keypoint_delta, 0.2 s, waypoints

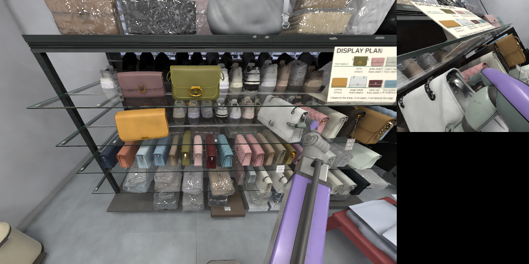R 542 348 639, -18 22 96, 95 -20 23, 63, tips 15 0 122, 21 77 123, 4 79 123, -12 81 120, -28 87 105. Base. Head -2 33. Camera 1347, 0 55 84, 100 0 0

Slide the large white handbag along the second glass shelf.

R500500500504499501496501499t500500500i500495500m500495500r500495500l499498500 B500500500 E500500
